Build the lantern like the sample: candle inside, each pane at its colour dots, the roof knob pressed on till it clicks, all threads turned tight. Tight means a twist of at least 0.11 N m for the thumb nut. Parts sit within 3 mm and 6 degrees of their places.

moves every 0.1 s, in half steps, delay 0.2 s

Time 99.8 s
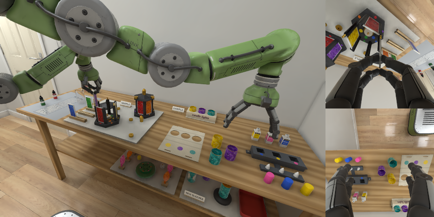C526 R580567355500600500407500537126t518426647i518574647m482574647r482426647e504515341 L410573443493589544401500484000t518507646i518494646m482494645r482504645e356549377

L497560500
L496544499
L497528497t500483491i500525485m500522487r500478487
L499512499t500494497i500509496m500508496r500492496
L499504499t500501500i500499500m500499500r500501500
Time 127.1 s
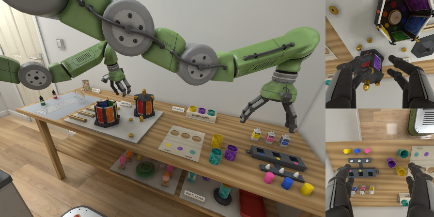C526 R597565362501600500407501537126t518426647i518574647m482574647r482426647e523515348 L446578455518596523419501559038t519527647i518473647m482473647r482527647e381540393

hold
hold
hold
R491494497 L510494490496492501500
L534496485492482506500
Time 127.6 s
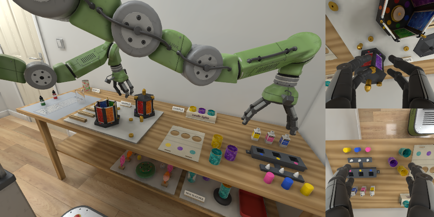C526 R600567363500600500407500537126t518426647i518574647m482574647r482426647e524515348 L449579456516596523419500559038t519527647i518473647m482473647r482527647e381540393

L556500476486472509500
L567508468482464510500
L572524463478456509500
L564544465476452507500
L546556472480462503500
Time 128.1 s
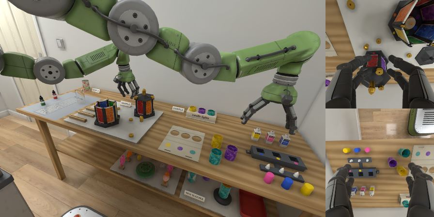C526 R600567363500600500407500537126t518426647i518574647m482574647r482426647e524514348 L459579450507599515409500542038t519527647i518473647m482473647r482527647e393534397

L528562480486474500500
L515570487491486497500
L510574493
L504560496
L500540497
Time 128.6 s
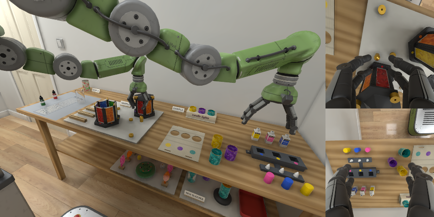C526 R600567363500600500407500537126t518426647i518574647m482574647r482426647e524515348 L471593444499600501401499513038t519527647i518473647m482473647r482527647e406532402

L499520499
hold
hold
hold
L497514500
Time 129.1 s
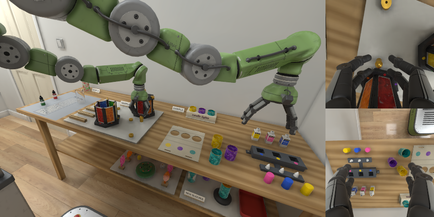C526 R600567363500600500407500537126t518426647i518574647m482574647r482426647e524515348 L473605443500600500401500512038t519527647i518473647m482473647r482527647e406535402

L499532501
L499540501
L500540500t500497500i500504500m500503500r500496500
L499534499t500491500i500509500m500509500r500491500
L497524497t500493500i500506500m500506500r500494500
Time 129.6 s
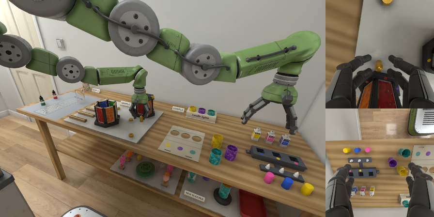C526 R600567363500600500407500537126t518426647i518574647m482574647r482426647e524515348 L473611443500600500401500512038t519527647i518473647m482473647r482527647e407535403

L496510499t500495499i500507498m500507498r500493498
Lt500498500i500503500m500502500r500497500
L496498499t500495500i500505500m500505500r500495500
hold
Lt500499499i500503499m500503499r500497499
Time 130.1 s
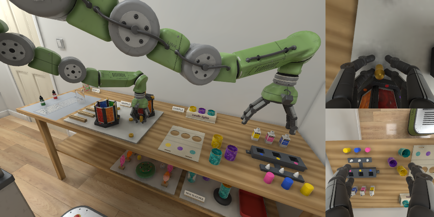C526 R600567363500600500407500537126t518426647i518574647m482574647r482426647e524515348 L473616443500600500401500512021t519519646i518482646m482481646r482518646e408535404

L496494499t500496498i500507497m500509496r500491496
L493476496500506500500t500492496i500513494m500515493r500485493
L486452495500514500500i500512495m500515494r500484494
L473426493500526500500m500515494r500485494
L459408494501538501500i500503499
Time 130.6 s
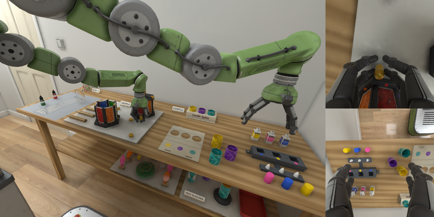C526 R600567363500600500407500537126t518426647i518574647m482574647r482426647e524515348 L473616443500600500401500513009t519513645i518489645m482483646r482516646e407536403

Re500496503 L441400504501546501500t500505502i500493503m500504499r500495499e462486491
Re500496503 L425404517499552501500t500506502i500491503m500503499r500497499e458476498
Re500496503 L413416533499554501500t500503501i500495502m500506498r500494498e455474504
L405430544500552503500t500496499i500505498m500513496r500487495
L398446554500552503500t500493498i500510496m500516494r500484494
